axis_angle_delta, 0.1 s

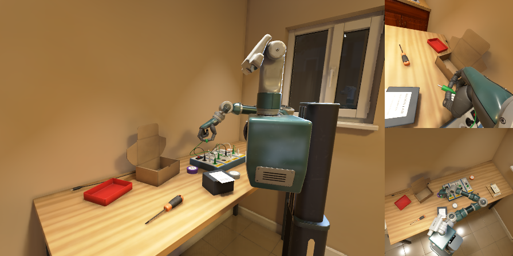R 314 -320 212, -5 20 -98, 96 27 1, 0, tips 18 36 106, 19 58 107, 7 45 62, -10 43 55, -22 42 50. Base. Camera 123 665 453, 26 -95 -16, -96 -27 2

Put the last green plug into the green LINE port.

position: -4.3 -3.4 2.1; rotation: -0.66 -0.17 0.73 10.3; thumb: 0.3 1.6 -0.9; index: 0.2 -1.7 -1.1; middle: 0.0 0.0 0.0; ring: 0.0 0.0 0.0; little: 0.1 -0.1 0.0
base: 0.0 0.0 0.0
